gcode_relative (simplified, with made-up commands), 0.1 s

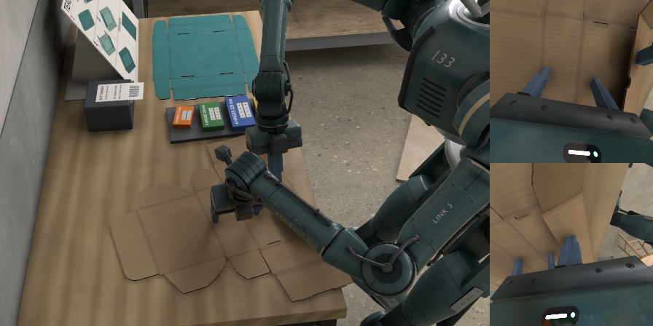R 401 -26 38, -4 23 -97, -99 -17 0, 0. L 499 50 18, 6 -44 -90, -99 -13 0, 78. Base. Camera 586 1024 970, -8 -76 -64, -99 12 -2

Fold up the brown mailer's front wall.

T2 G91 G1 X0.0 Y0.0 Z0.0 A0.0 B0.0 C0.0 S79.9
